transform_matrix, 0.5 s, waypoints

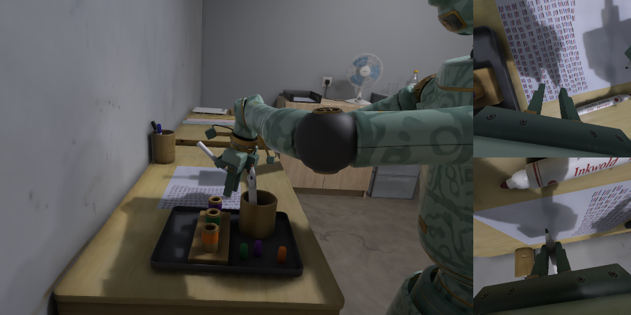R 714 -72 54, 74 26 -62, -34 94 -1, 14. L 636 57 33, 19 -4 -98, -17 -99 0, 28. Base. Camera 454 729 358, 23 -92 -32, -96 -27 6
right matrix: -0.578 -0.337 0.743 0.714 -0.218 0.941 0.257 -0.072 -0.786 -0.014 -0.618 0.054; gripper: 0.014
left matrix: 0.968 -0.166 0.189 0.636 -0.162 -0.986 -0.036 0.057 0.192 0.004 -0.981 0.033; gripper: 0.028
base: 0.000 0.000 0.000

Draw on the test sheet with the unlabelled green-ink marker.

right matrix: -0.589 -0.314 0.745 0.715 -0.198 0.949 0.244 -0.073 -0.783 -0.004 -0.622 0.053; gripper: 0.000
left matrix: 0.967 -0.166 0.195 0.636 -0.162 -0.986 -0.034 0.057 0.198 0.002 -0.980 0.033
